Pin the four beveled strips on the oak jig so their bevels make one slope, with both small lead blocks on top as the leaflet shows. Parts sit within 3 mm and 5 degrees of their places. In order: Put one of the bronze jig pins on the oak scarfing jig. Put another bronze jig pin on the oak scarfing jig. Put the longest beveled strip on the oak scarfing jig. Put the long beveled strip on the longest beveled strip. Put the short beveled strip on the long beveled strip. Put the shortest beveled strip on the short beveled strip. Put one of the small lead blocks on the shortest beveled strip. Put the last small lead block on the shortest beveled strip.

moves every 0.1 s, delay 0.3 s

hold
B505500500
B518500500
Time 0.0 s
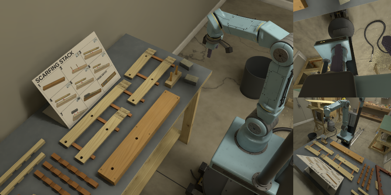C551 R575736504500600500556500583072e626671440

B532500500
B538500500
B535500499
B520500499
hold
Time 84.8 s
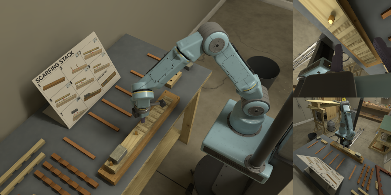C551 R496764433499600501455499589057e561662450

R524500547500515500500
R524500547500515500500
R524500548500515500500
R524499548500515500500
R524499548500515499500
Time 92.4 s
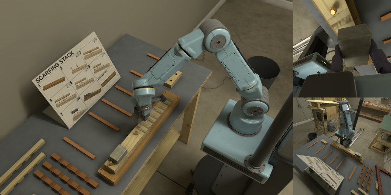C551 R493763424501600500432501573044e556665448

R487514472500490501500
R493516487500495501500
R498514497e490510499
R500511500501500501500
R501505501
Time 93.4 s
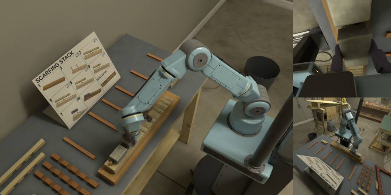C551 R483775406501600500417501556044e542678441

hold
R500498500501500502500
R500499499500500503500
R501500499500500503500
R501500500
R500500500
R500499500
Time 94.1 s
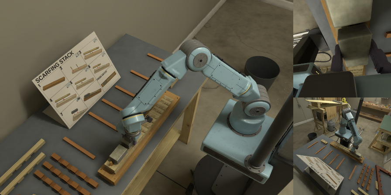C551 R484776406499600499417500556044e543678440

R500498500
hold
hold
R501500500500500500513
hold
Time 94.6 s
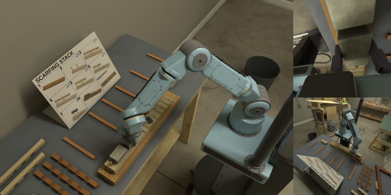C551 R484777406499600500417499556044e542678440

hold
hold
hold
hold
R501495499
R502488499500500500515
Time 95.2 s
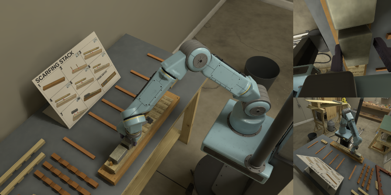C551 R484777406498600500417499556057e542678440

R502476499
R502466500
R506458501
R511454503
R516459505
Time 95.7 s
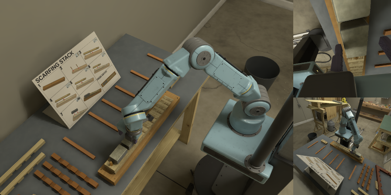C551 R485768406498600500417499556072e547674441

R520466506
R517478505
R511487504
R505495502
hold
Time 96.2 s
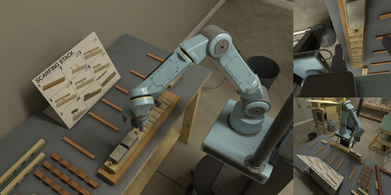C551 R493748408498600499417499556072e560662443

hold
hold
hold
hold
hold
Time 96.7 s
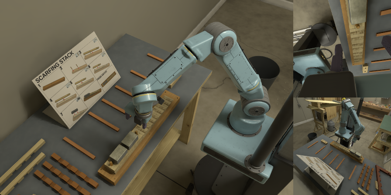C551 R494746408498600499417499556072e562661443

hold
hold
hold
hold
hold
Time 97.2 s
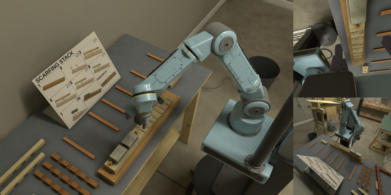C551 R494746408498600499417499556072e562661443

done
